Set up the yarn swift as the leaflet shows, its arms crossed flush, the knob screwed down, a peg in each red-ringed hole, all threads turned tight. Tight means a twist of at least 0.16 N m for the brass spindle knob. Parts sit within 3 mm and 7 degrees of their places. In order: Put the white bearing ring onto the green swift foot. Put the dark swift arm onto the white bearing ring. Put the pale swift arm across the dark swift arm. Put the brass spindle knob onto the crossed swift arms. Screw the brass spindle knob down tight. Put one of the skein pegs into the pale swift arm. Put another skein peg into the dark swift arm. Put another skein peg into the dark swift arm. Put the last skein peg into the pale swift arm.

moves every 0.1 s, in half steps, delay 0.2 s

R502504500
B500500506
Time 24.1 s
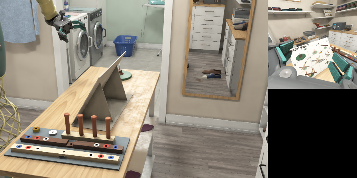C524 R422593639569521431429536439112e374495596

B500500521
R505502503 B500500538
B500500550
R503504506 B500500552
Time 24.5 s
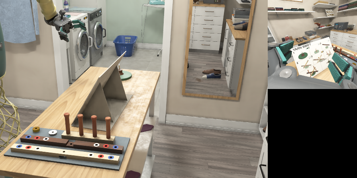C524 R422593645572521434432536436112e375495599

B501500544
B500500529
R504502494
R502502494
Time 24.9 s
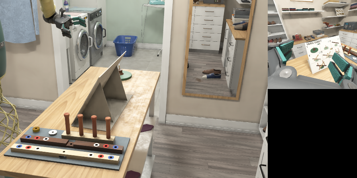C524 R420593667581521445441536427112e380495615

hold
hold
hold
hold
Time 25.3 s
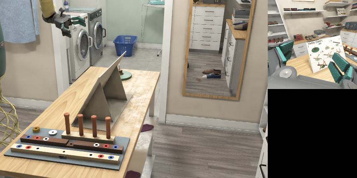C524 R420593668581521446442536427112e381495617

hold
hold
R504504500
R504504498
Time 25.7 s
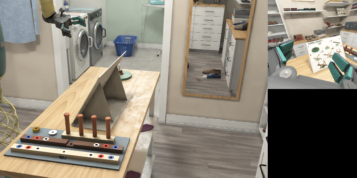C524 R420593668581521446442536427112e381495617

R506504496500500502500
R506502492500500504500
R508504490500500504500e503498482
R508504490502500504500e507500478
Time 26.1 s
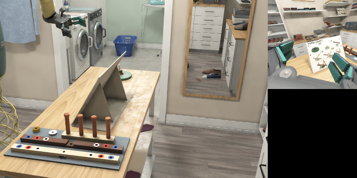C524 R421593667581522446441535427112e381495615

R510504488502500506500e507498474
R513504484500500508500e505496472
R513506482500500508500e505498468
R515506480502500508500e507500464
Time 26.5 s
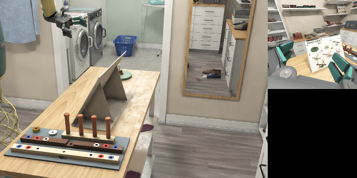C524 R422593665580525446440534427112e383496611

R515506478502500508500e509500460
R515506476502500510500e509502456
R515508474502500510500e509504454
R517508473502498510500e510506450
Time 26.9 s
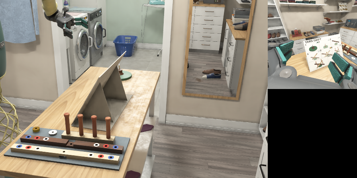C524 R424594660578531446438530427112e386497603

R517508471502498512500e510506446
R519508469502500512500e510508442
R519510465502500512500e510510440
R517512463502498512500e510512436
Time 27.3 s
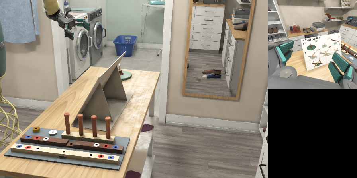C524 R427595654576538447436526427112e389499592

R517512463502498512500e508514432
R517514461504498514500e506518430
R517516459504498514500e506518428
R519516455504498514500e504520426
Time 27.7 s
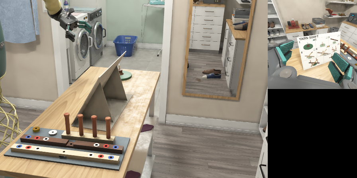C524 R431597644572547449435520427112e392505574

R517518455504496514500e500524424
R516520452504496514500e498528422
R514520450504496512500e496528422
R514522448504496512500e495530420
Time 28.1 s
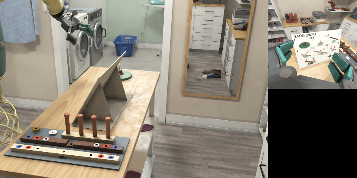C524 R434601634568556452435515426112e393511557

R514524448504496514500e493534420
R514524446504496514500e487534418
R510526444504496514500e485538417
R508526442504496512500e481540417
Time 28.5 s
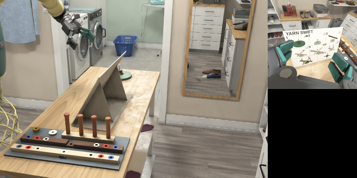C524 R436605622563564456436511424112e392519539

R508528442504496512500e477540417
R506530442504496512500e475544421
R504528444504496510500e471544419
R502530444506496510500e465544419
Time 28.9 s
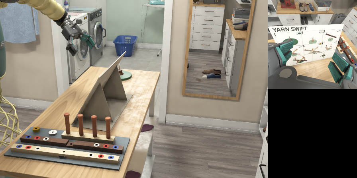C524 R437611609558571460437507422112e388530521

R500530442504496510500e461544419
R496532442504496510500e458546423
R494532442504494510500e452546424
R494532442504494510500e448546426
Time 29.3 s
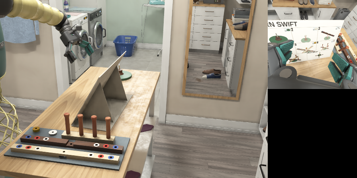C524 R436617596554577465440506421112e380541505

R492532444504496508500e446544428
R490532444504496508500e444546434
R488532444504496508500e440548436
R486532446504496506500e436546438
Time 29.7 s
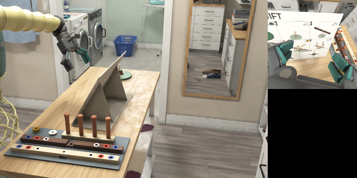C524 R434623583550581469443504418112e370551490

R484532445502496506500e434544440
R484530445502496506500e430542442
R482530447502496506500e430542448
R480530449502496504500e428540452
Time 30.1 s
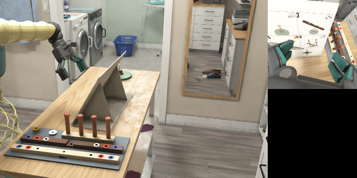C524 R430629570547584473445504417112e357561479

R480528451502496504500e425538454
R477528453502496504500e425534460
R477526453502498504500e425534464
R477524455500498504500e423538462
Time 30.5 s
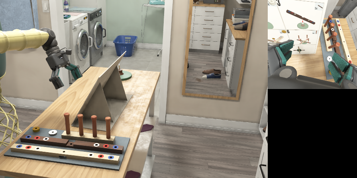C524 R424635559545586476448504415112e343569470

R475524457500498504500
R475524459500498502500
R477522461500498502500
R477520463500496504500
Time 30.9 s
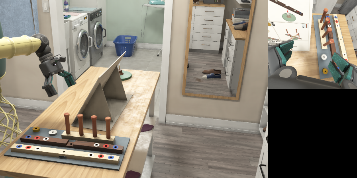C524 R419640550543587477449503414112e333574465

R477520467
R477518469500498502500
R477518471
R479516471500498502500
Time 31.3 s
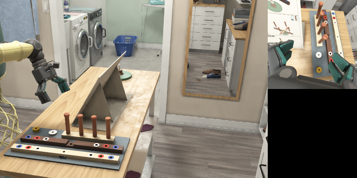C524 R413644541542588479451502413112e318579460

R479514473
R481514477498500502500
R483512479
R487510482500498502500
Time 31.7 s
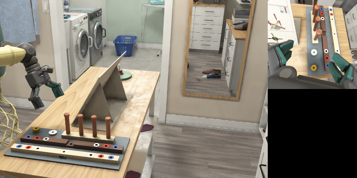C524 R408646536542588479452502412112e310581459

R486510486
R486510486
R490508488498500500500
R492508490
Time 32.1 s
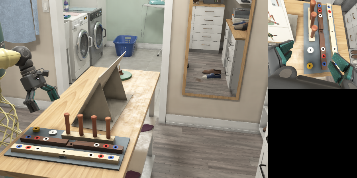C524 R404648531541589479453501412112e300584458

R494506494498500502500
R496504496
R498504498
hold
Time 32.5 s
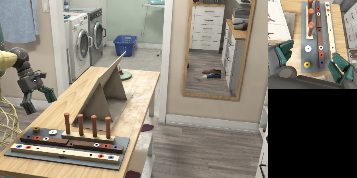C524 R402649529541589478453500412112e298585457

hold
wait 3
R504504504
hold
hold
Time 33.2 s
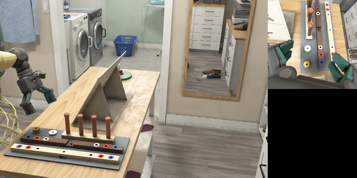C524 R402649529541589478453500412112e297585457

hold
R510518498500498500460
R516534495500498500460
R516536495500500500460
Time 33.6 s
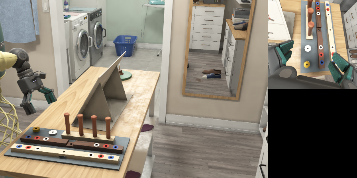C524 R403651529541589478453500412111e298585457

R512528498500500500460
R508518500500500500481
R504510502
R504504502
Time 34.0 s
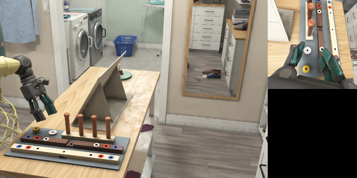C524 R405657527541589478453500411054e300585458

hold
hold
hold
R508522508
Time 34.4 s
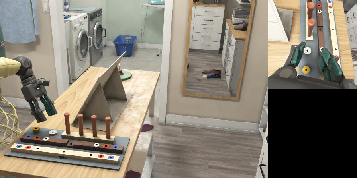C524 R405657527541589479453500411054e300585458

R516544513
R526562513
R528568509
R522558503
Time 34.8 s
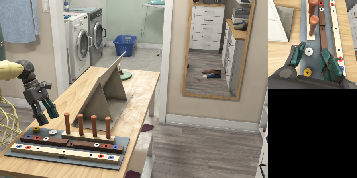C524 R408665529541589478453500412054e307584458

R516542497
R510526498
R506516498
R504508500
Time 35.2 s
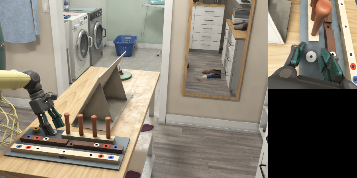C524 R412675529541589478453500412054e313584459

hold
hold
R502502502500500500460
R502502502500500500460
R502502502500500500460
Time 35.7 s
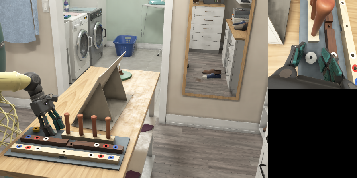C524 R412675528541589479453500412054e313584459

R502502502500500500467
hold
hold
R494480508
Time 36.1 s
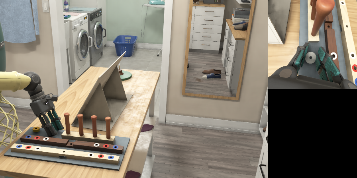C524 R412675528541589479453500412032e313584459

R487456518
R493444544500496500500
R504446572500494502500
R517454591498492502500
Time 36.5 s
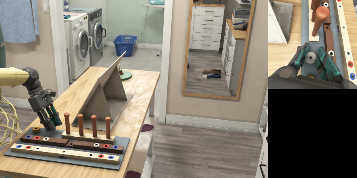C524 R410669531541589479454501411032e311584459

R527464599500490502500
R531472603500488500500e581506525
R533478601500490500500
R535484603502490500500
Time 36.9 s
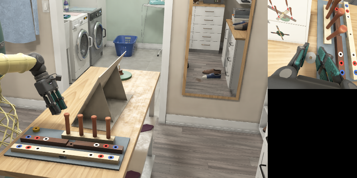C524 R414659550542589481460500408032e327579463

R539486601502488500500
R539490601500488500500e592486551
R539490601500488500500e590490557
R539492603500486500500e582488555
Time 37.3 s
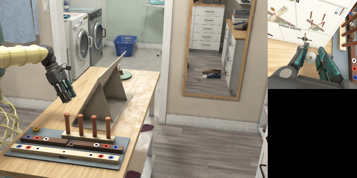C524 R422655572543589485467500405032e350578472

R541494603500486500500e580486561
R541496601500488500500e576488562
R543494599502490500500e570490564
R541496599502490500500e566494566
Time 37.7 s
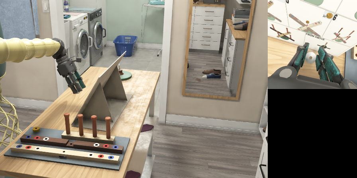C524 R432652597545589489478499403032e377574491

R541498597500488498500
R543496599500488498500
R543496601502490500500
R541496601502490500500
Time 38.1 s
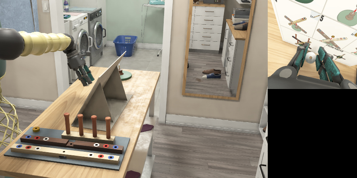C524 R440651615546589493485500401032e389574504

R541496601500488500500e548498578
R541498599500488500500e544502577
R543498599500488498500e540502575
R543498597502486498500e535494581
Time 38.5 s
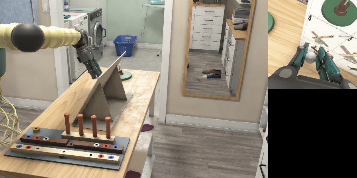C524 R449650638545589496492500400032e402573523

R543498599502488500500e533498583
R543498599500488500500
R543498599500488498500
R543500599502488498500
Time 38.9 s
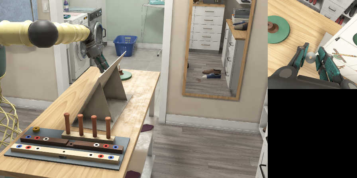C524 R459648662545589501503500400032e413573546

R541498599502488498500
R543498597500488498500
R543498597500488498500e513506586
R543498599502488500500e509510582
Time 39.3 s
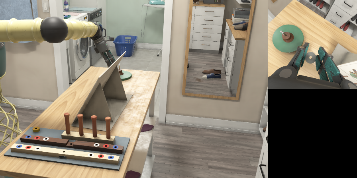C524 R468647683545589505511500401032e417574566

R543500595502488498500e507508586
R541500585500490498500
R534504577500490498500
R528508563502490498500
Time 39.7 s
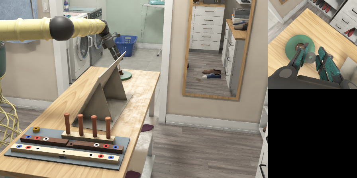C524 R476647702545589508519500402032e419576581

R524512549502490498500
R519516533500490498500
R513520520500490500500
R508520508500490500500
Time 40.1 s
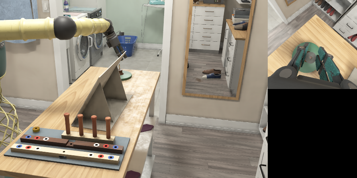C524 R482648716544589512527500404032e419579597

R504516502
R502512498500496500500
R502510500
hold
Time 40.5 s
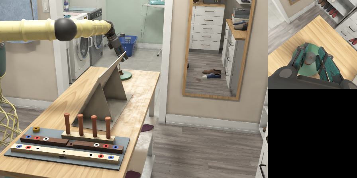C524 R483651717544589514532500405032e419581597

hold
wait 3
R502504498
hold
hold
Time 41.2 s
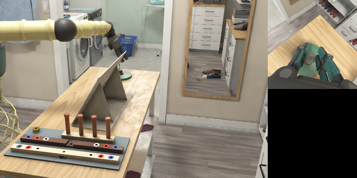C524 R483652717543589515532500405032e419581597

hold
R494504500
R488504498
R488502496
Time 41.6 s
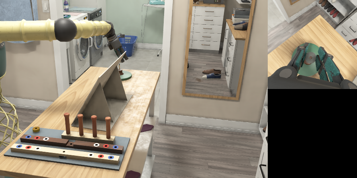C524 R483652716543589515532500405032e419581597

R492502496
R496504498
R498506500
hold
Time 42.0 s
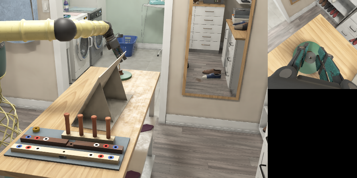C524 R480651716544589515532500405032e419581596

hold
hold
R502504498
R500506496
R500510496
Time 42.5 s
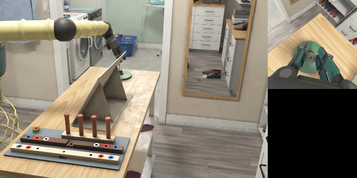C524 R479652716543589514532500405032e419581595

R500514498
R500514498
R502512500
R502510500
